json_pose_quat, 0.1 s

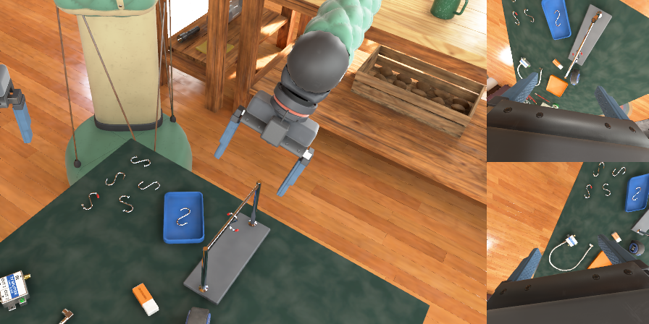R 881 -103 292, 0 0 -100, 0 100 0, 110. L 951 318 268, 17 -40 -90, 49 83 -27, 110. Camera 1473 191 843, -68 14 -72, 12 99 9
{"right": {"position": [0.881, -0.103, 0.292], "rotation": [0.001, 0.000, -1.000, 0.001], "gripper": 0.110}, "left": {"position": [0.951, 0.318, 0.268], "rotation": [0.133, 0.234, 0.947, -0.176], "gripper": 0.110}}

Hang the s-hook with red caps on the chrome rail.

{"done": true}
